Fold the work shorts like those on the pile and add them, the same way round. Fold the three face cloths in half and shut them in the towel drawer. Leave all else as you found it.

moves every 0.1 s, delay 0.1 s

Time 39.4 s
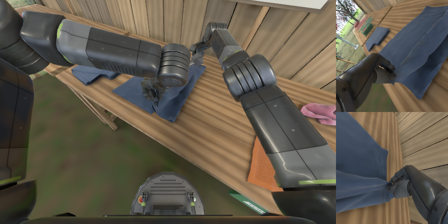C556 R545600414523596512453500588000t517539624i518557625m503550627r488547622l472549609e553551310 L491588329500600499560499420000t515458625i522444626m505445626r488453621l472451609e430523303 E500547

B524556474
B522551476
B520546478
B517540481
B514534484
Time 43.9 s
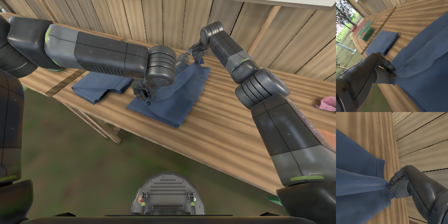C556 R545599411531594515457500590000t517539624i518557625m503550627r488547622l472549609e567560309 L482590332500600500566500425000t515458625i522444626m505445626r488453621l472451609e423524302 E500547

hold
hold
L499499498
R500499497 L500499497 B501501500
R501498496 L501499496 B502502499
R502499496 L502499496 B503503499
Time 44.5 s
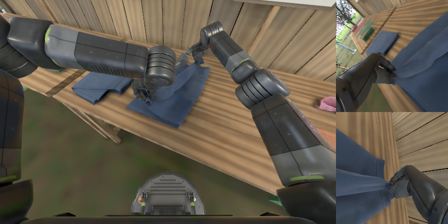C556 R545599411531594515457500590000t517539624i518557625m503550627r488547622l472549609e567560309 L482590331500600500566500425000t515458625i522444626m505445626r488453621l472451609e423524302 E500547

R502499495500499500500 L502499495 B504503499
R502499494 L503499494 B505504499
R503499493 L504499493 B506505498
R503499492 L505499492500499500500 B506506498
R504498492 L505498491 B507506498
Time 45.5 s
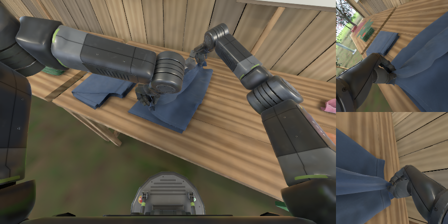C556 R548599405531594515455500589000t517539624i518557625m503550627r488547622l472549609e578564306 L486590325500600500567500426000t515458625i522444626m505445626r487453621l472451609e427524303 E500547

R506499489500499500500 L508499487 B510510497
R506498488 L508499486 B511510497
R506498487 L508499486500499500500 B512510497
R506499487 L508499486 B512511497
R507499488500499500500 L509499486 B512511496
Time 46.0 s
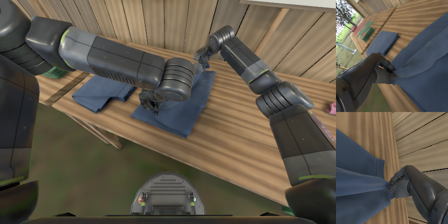C556 R552599400530594516454500589000t517539624i518557625m503550627r488547622l472549609e586566303 L490590319500600500568500427000t515458625i522444626m505445626r488453621l472451609e432524304 E500547

R506499487 L508499485500499499500 B512511496
R507498487 L509499485e512498501 B513511496
R507499487 L509499485e513497501 B513512496
R507498487500499500500 L509498486500499500500e514498501 B513511496
R506499486 L509499485e514500502 B512511497
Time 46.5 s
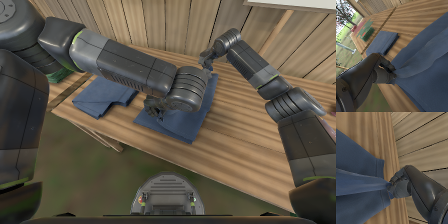C556 R556599393530594516453499588000t517539624i518557625m503550627r488547622l472549609e594569299 L496591312500600500569500428000t515458625i522444626m505445626r487453621l472451609e439524306 E500547

R507498487 L509499485e514498499 B512511497
R507498487499499500500 L509499485e514500500 B512512496
R506498488 L508499486500499500500e512501500 B512511496
R506498488 L508499487e513501500 B512511497
R506499488 L508499487e513499499 B512510497
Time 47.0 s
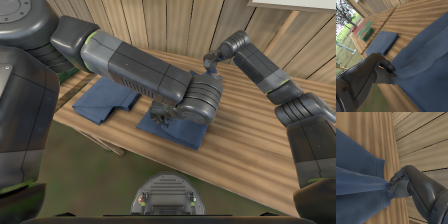C556 R559599388530594516452500588000t517539624i518557625m503550627r488547622l472549609e599569295 L500590306500600500570500429000t515458625i522444626m505445626r487453621l472451609e445523305 E500547

R507499488500499500500 L508498486 B511510497
R506499489 L508499487500499500500 B510509497
R505498490 L507499488 B510509497
R505498490 L507499489 B510509497
R505499491 L506499490 B509508497
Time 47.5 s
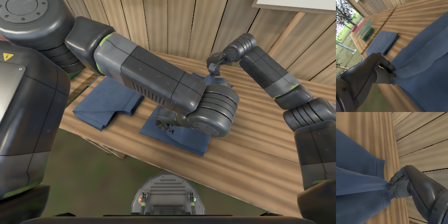C556 R562599383530594517451500587000t517539624i518557625m503550627r488547622l472549609e604570292 L504590300500600500571500430000t515458625i522444626m505445626r487453621l472451609e451523304 E500547

R504499491500499500500 L505499490 B508507498
R504498492 L506498490500499500500 B507507498
R503498493 L505498492 B507506498
R503498493 L504499493 B506505498
R503499494 L503500494 B505505498
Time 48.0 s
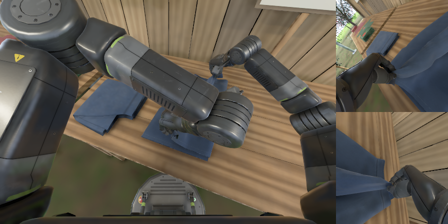C556 R565599379529594517450500587000t517539624i518557625m503550627r488547622l472549609e608571289 L508590295500600500572500430000t515458625i522444626m505445626r488453621l472451609e456523304 E500547

R502499495 L503499494 B504504499
R501498496 L501498494 B504503499
R501498497 L501499496 B503502499
R501499498 L501499497 B502502499
hold
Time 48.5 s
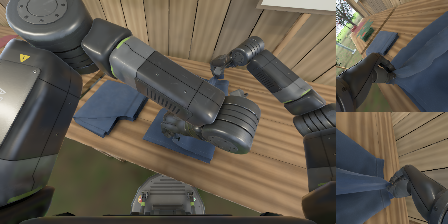C556 R566599377529594517450500587000t517539624i518557625m503550627r488547622l472549609e610571287 L509590293500600500572500430000t515458625i522444626m505445626r488453621l472451609e459523303 E500547

R499498498
hold
hold
hold
hold
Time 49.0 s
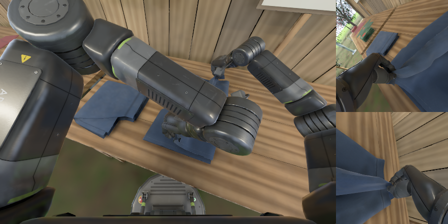C556 R566599377529594517450500587000t517539624i518557625m503550627r488547622l472549609e610571287 L510590293500600500572500430000t515458625i522444626m505445626r488453621l472451609e459523303 E500547

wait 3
R499498499498498499500 L498499499498499498500e496499500
R499498500495497498500 L497499499496498495500e488494500
R497497501492495497500 L496499500494497492500e483492499
R495496502490493497500 L494499501493496491500e478488498
R494498502489492496500 L492501501492496490500e474492499
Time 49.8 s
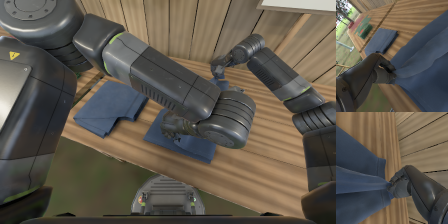C556 R566599377531594512447506585000t517539624i518557625m503549627r488547622l472549609e608569289 L509590293506600496573493432000t515458625i522444626m505445626r488453621l472451609e455521303 E500547

R494496503489493496500 L491500501491496490500e471496500
R493499503489493496500 L491502501491496490500e468507504
R492498504490493496500 L490502502492496490500
R492498504490493496500 L489503502492496490500
R491498504489493496500 L488504502492496490500
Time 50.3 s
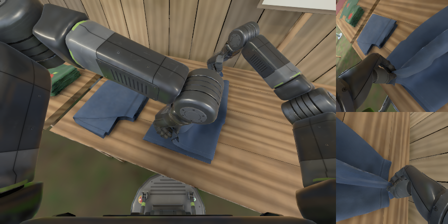C556 R564598378536593499438525574000t518539624i518557625m503549627r488547622l472549609e599565297 L506591293523596483575471440000t515458625i522444626m505445626r488453621l472451609e441520304 E500547

R490500504490492496500 L487506502492495490500
R489501504491491495500 L486509502493494490500
R488507504492491494500 L484516502493494490500
R486512505493491494500 L482524503494493490500
R485517505494491494500 L482528504494493491500
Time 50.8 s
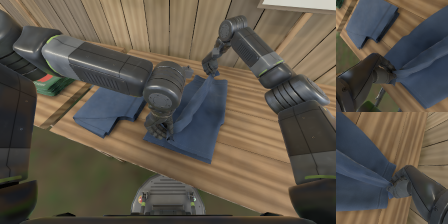C556 R559599380544589489431542559000t518539624i518557625m503549626r488547622l472549609e586560304 L501595294541587474573451452000t514458625i522444626m505445626r487453621l472451609e424529304 E500547

R486517505495491495500 L483527503495494493500
R489515504496493496500 L486523502497496495500e475527494
R491511503497495497500 L489518501498497496500
R495506502 L494509500
R499502500500499499500 L497503499
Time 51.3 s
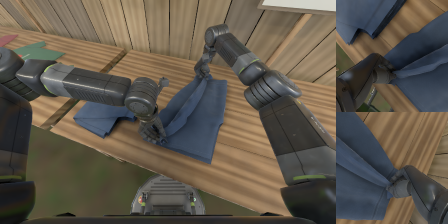C556 R553608383553584487428552545000t519540624i518557625m503549626r488547622l472549609e573560308 L494608297554579472570439463000t514458625i522444626m505445626r488453621l472451609e410543301 E500547

R501499499 L500500499500500500500
hold
hold
hold
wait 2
R499498500500500501500t501533483i501482492m502491494r500502500l499503500 L498497499500500502500t505464480i498520490m500511494r500497501l500498501
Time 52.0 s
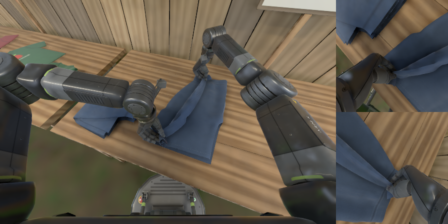C556 R553609383554584488428553544000t519540624i518557625m503548626r488547622l472549609e571560308 L494609297555579472570438464000t514458625i522444626m505445626r487453621l472451609e408544301 E500547

R497497500501500502500t499513494i502496498m501505499r500508500l498510501 L495497500501500503500t503486493i499504497m499499498r499488502l498488502
R494496501502500503500t497488500i503512500m500517500r499524500l499522501 L493496501502500504500t501514499i500487499m499484499r499478501l499477501
R494496501503501503500t496478501i503516500m501527501r499525500l500523500 L491497502502500505500t502525500i502481499m500481499r499474501l501475499
R493497501503501504500t495474501i502517500m501523499r500518500l501515499 L491497502502500505500t501528500i501481499m500483499r501483499
R492498500502500504500t497484501i500509501m501512499r501509499l501509499 L492497503503500505500t500516500i500490500m500492500
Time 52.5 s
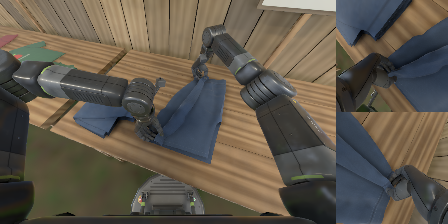C556 R550608384550586490426549546028t516527624i521570625m504570627r487570622l471571610e571560308 L491608298551582473573443463029t515473624i521430625m504429625r486428623l471427610e409543301 E500547

R492498500502500504500t499495500i500502500m500502498l501505499 L493497502503500505500t500504500i500498500
R492498501503500504500m500499500 L493498502503500505500m500500501
R493498501503500504500 L492498502503500505500m500501500
R493498501502500504500t500501500 L493498502503500504500
R493498501502500504500 L493498501502500504500
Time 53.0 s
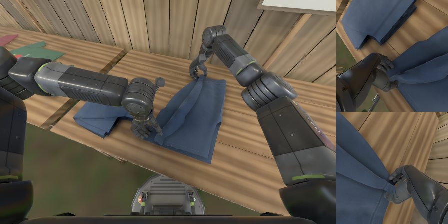C556 R546608385544589493423542548043t515518624i521575625m504576625r488576621l472578609e573562308 L487608299544587477577451460042t515482624i521425625m504425625r488425622l472422609e409540301 E500547

R493498501503500504500 L493499501502500505500
R493498501503500503500 L493499501502500505500
R494498501502500503500 L494498501503500505500
R494499500502500504500 L494498501502500504500
R495499500502500504500 L495498501502500504500
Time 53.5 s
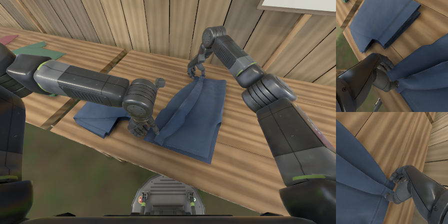C556 R542608386538592497420534549042t515518624i521575625m504576626r488576621l472578609e574563307 L483608301536591481581459458042t515482624i521425625m504425625r488425622l472422609e410538301 E500547

R496499500502500503500 L496499501502500503500
R497498500 L497499500502500502500
hold
L499499499500500501500
hold
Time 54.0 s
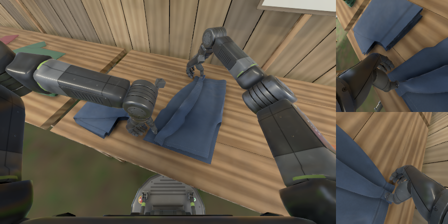C556 R541608387535594498419531550042t515518624i521575625m504576626r488576621l472578609e574564307 L481608301533593483582463457042t515482624i521425625m504425625r488425622l472422609e411537301 E500547

hold
hold
hold
R497489497502500504500 L495491502502503502500
R494480495503501508500 L488482505503506504500
R492474491505502512500 L482474509505509506500
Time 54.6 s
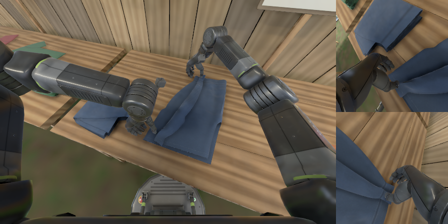C556 R540605386532595500418528550042t515518624i521575625m504576626r488576621l472578609e575564307 L480606302531594483582465455042t515482624i521425625m504425625r488425622l472422609e411536301 E500547

R492476485506502514500e529507490 L479473511505511507500e487479488
R493484477506502515500e536515484 L477475513506513507500
R495493469505501515500e539522479 L477480514505514505500
R496499461504501516500 L477483515505515504500
R496500455504500516500 L478484515505516503500
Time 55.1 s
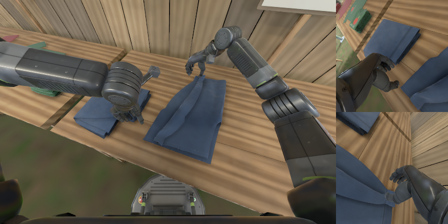C556 R536598377509599509416503554042t515518624i521575625m504576626r488576621l472578609e590569301 L468595309518597486573477436042t515482624i521425625m504425625r488425622l472422609e403528294 E500547

R495499451504500515500 L479484516505516503500
R495499450504500514500 L479485516504515503500
R495500451504500513500 L479487517504515503500
R494501451504500513500 L480488519505515503500
R492500452504500513500 L481489519505515503500
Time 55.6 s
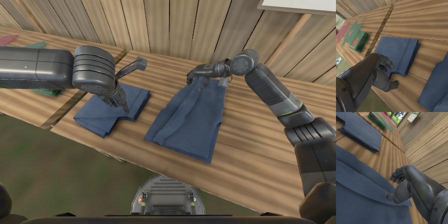C556 R533598354485597516419478554042t515518624i521575625m504576626r488576621l472578609e609582283 L458588317510599490554486417042t515482624i521425625m504425625r488425622l472422609e391527285 E500547

R491501451504501513500 L481490520505515503500
R490505452504501512500 L481491520505515503500
R489510454504501509500e519505463 L482493520505515503500e485504483
R490517461505500508500 L484495520505514503500
R492521470505500507500 L486496519504513502500
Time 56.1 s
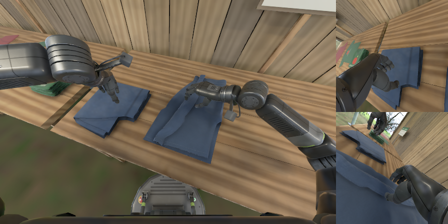C556 R527601331467591524426459553042t515518624i521575625m504576626r488576621l472578609e621587264 L448584328503600496532495405042t515482624i521425625m504425625r488425622l472422609e382530277 E500547

R494523483503500505500 L489498515503511502500
R495520494 L492498512503508501500
R496512500 L496499506502504501500
L498499502
hold
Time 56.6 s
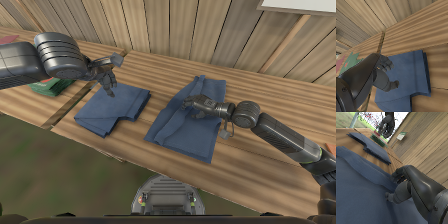C556 R525610326461588528428452551042t515518624i521575625m504576626r488576621l472578609e623591255 L444583335500600500518500402042t515482624i521425625m504425625r488425622l472422609e378533272 E500547

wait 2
Rt501500500
R501501500
Rt501500501
hold
R500500500t500499501
hold
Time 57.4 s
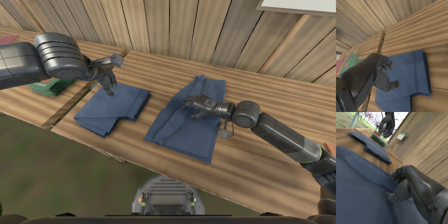C556 R525610326462588527428453551041t516520625i521575625m504576626r488576621l472578609e623591255 L444583335500600500518500402042t515482624i521425625m504425625r488425622l472422609e378533272 E500547

Rt499498500
R498500501
R495498503t499498500
R491498505t499498500
R487498507
R484499507
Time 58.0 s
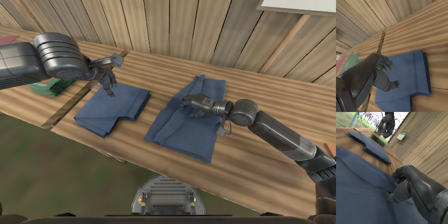C556 R523609327462588527428453551043t515517625i521575625m504576626r488576621l472578609e621593257 L444583335500600500518500402042t515482624i521425625m504425625r488425622l472422609e378533272 E500547

R484499508
R484499508
R484499509500501500500t501501499
R484499508t501502499
R485499509
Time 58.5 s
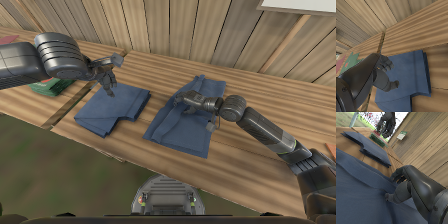C556 R515609332462588527428453552044t514516624i521575625m504576626r488576621l472578609e614598264 L444583335500600500518500402042t515482624i521425625m504425625r488425622l472422609e378533272 E500547

R486499509t501503500
R486499507
R488499506
R491499505t501502500
R494499503
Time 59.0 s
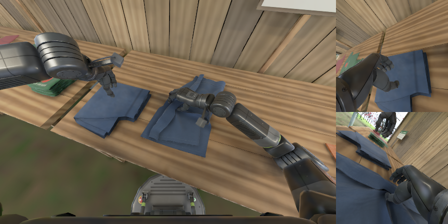C556 R508609336462588527428453552042t515518624i521575625m504576626r488576621l472578609e607601270 L444583335500600500518500402042t515482624i521425625m504425625r488425622l472422609e378533272 E500547

hold
hold
hold
R499490499498500498500
R500479499495502495500
R505470500493505493500t501501501
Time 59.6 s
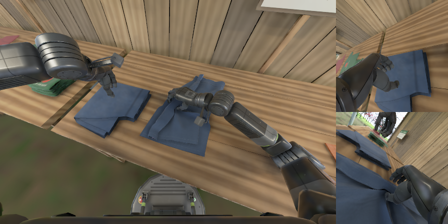C556 R507607336464590526427456553041t515519624i521575625m504576626r488576621l472578609e605600274 L444583335500600500518500402042t515482624i521425625m504425625r488425622l472422609e378533273 E500547

R510470498492507492500t500500501
R517472496492509492500t500499500
R524474496492510492500
R532477496492511492500
R536479495492511492500
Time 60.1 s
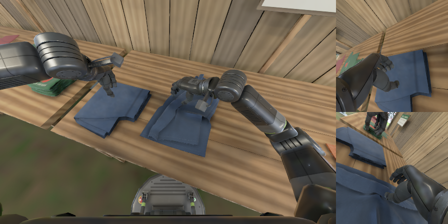C556 R516594335479596517431473568041t515519624i521575625m504576626r488576621l472578609e606590282 L444583335500600500518500402042t515482624i521425625m504425625r488425622l472422609e378533272 E500547

R538483494492511492500
R539485493492511492500
R540488492493511494500
R542489491495511496500
R543491489496511497500
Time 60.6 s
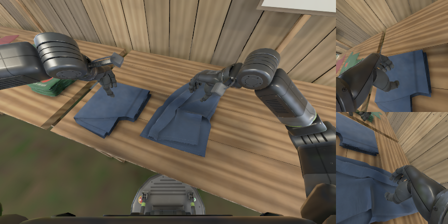C556 R533587332493599508442489581042t515519624i521575625m504576626r488576621l472578609e613582280 L444583335500600500518500402042t515482624i521425625m504425625r488425622l472422609e378533272 E500547

R543492488497510498500
R543493488497510499500
R543494487498510499500
R542494487498510498500
R541495487498509498500
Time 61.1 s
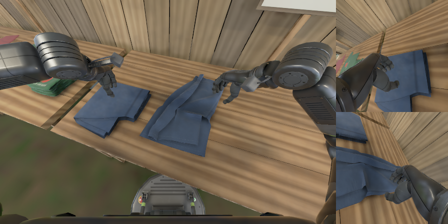C556 R555584327496600503458495590042t515519624i521575625m504576626r488576621l472578609e625575266 L444583335500600500518500402042t515482624i521425625m504425625r488425622l472422609e378533272 E500547

R539496487497508499500
R535498488498507499500
R529498490498506499500
R521499492499505499500
R512499496
